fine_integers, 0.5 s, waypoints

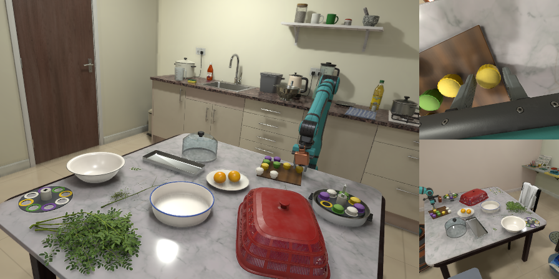R 349 127 37, 0 0 -100, -40 92 0, 48. Base. Camera 1602 875 654, -59 -73 -34, -79 60 9
34888,12719,3686,-6416,30735,29,4750,0,0,0

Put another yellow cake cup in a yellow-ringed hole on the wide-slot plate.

34882,12701,3919,-6415,30734,32,3750,0,0,0
